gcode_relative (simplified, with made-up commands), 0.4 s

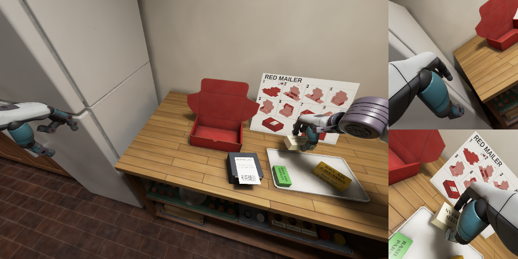R 591 -453 124, 0 -10 -100, 100 -4 0, 30, tips 22 24 153, 22 93 155, 9 56 79. L 518 401 248, 16 -7 -98, -92 34 -18, 49, tips 21 -11 153, 21 -105 155, 8 -54 93. Base. Head -2 44. Camera 195 -2 592, 71 -2 -70, -3 -100 0

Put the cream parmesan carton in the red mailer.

T1 G91 G1 X14.6 Y46.0 Z11.0 A-0.3 B0.1 C9.5 S14.7
T2 G91 G1 X0.0 Y0.0 Z0.0 A0.0 B0.0 C0.0 S48.7
